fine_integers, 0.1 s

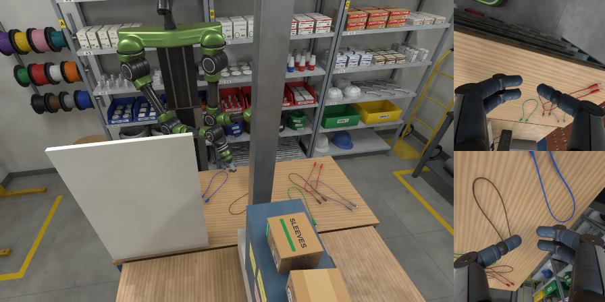R 508 225 173, -8 10 -99, -87 -49 2, 21, tips 0 -20 130, 12 18 130, -12 18 130. L 303 519 152, 22 4 -97, -17 99 0, 21, tips 0 20 130, 12 -18 130, -12 -19 130. Base. Camera 1506 109 1113, -78 9 -63, 14 99 -3
50841,22530,17281,-26669,15572,1810,2137,0,-2006,12966,1152,1836,13039,-1151,1846,13028,30287,51935,15196,-2477,29029,300,2103,0,1955,12985,1151,-1821,13037,-1152,-1895,13049,0,0,0

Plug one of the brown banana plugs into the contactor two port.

50856,22554,17279,-26664,15571,1813,2152,0,-1965,12892,1152,1816,13032,-1151,1935,13019,30297,51963,15183,-2474,29028,312,2098,0,1950,12991,1151,-1809,13045,-1151,-1937,13091,10,5080,-2
